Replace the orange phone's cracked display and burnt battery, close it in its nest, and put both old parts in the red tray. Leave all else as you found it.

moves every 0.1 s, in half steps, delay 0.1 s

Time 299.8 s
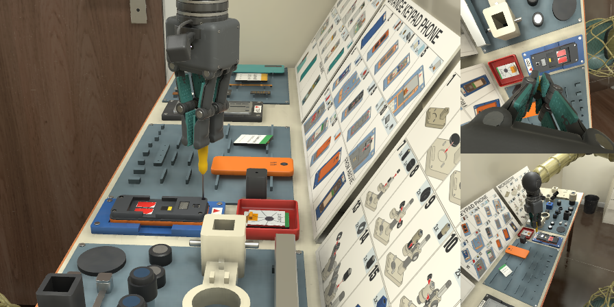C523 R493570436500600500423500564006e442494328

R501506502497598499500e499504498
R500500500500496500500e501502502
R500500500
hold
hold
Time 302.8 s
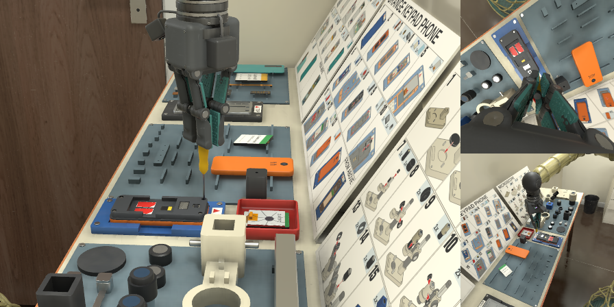C523 R493570436500600500582500558006e442493328

R500506500498600501500e500506500
R500506500498600501500
R500506500498600501500e499500498
R500506500498600501500e499504498
R500506500498602501500e499504498
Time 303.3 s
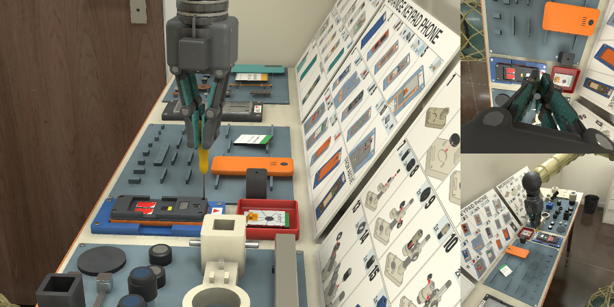C523 R493570436500600500595500468006e442493328

R500500500500474500500e500500500
hold
hold
R501500502
hold
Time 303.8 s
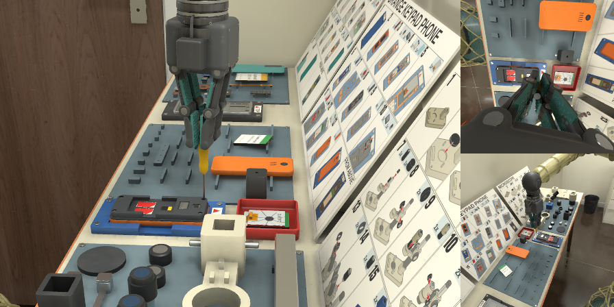C523 R493570436500600500595500470006e442493328

hold
R500502500500538500500
R500506500500574500500e501504502
R501506502498586501500
R500506500498588501500e500502500
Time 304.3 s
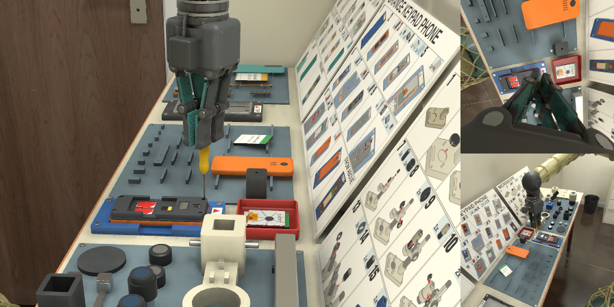C523 R493570436500600500579500439006e442493328

R500506500498588501500e500508500
R498506501498582501500
R500506500500550500500
R500506500500518500500
hold
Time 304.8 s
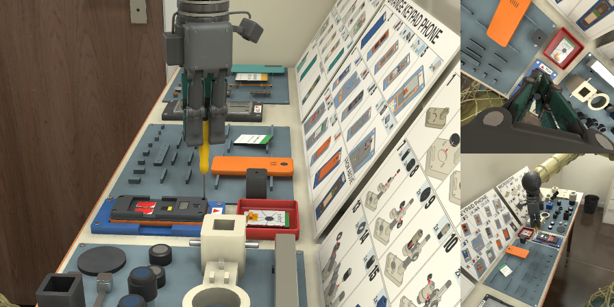C523 R493570436500600500527500404006e442492328

hold
hold
R498498501
R498492501e500504500
R500490500
R501492497500494500500
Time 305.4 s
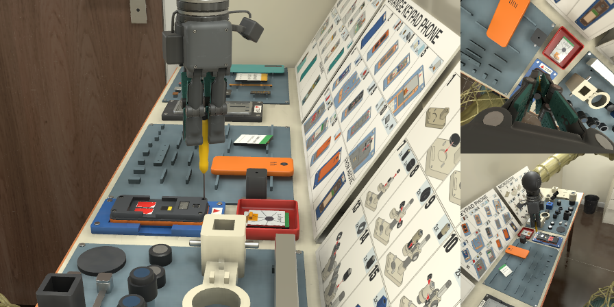C523 R493569436500600500527500404006e442492328

R498494496500458500500
R498496496502420499500e497500499
R498496496502404499500
R499496494502402499500e497504497
R499496494502402499500
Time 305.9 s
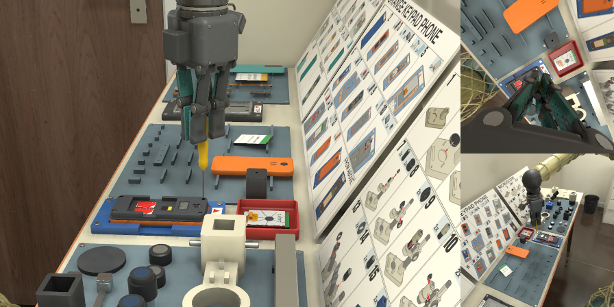C523 R493568435500600500570500428006e441491327

R498498492500402500500e492500493
R498498490500402500500e491502491
R497498488500402500500e490506489
R499496487502402499500e491504491
R496502486503402501500e488504488
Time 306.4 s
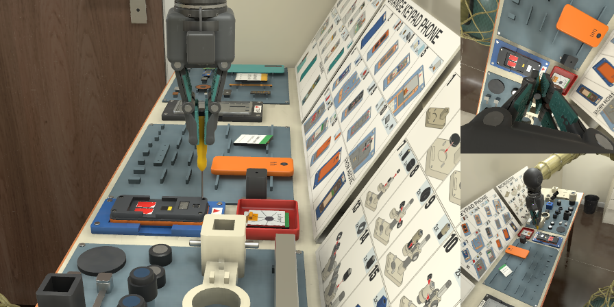C523 R493567432500600500599500514006e439492325

R498500486502402499500e490502492
R499500487502400499500e489500490
R499498487502400499500e489498490
R497500488500402500500e492506493
R497502488500402500500e492504493
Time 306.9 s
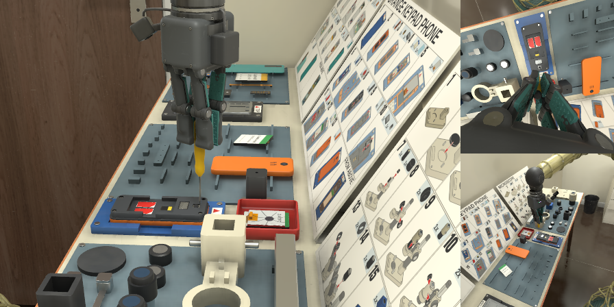C523 R492567428500600500546500589006e436493322

R498504490503402501500e493504494
R498502492503400501500e492502493
R499502494502400499500e497502497
R498502496502402499500
R499502498500414500500e500500500
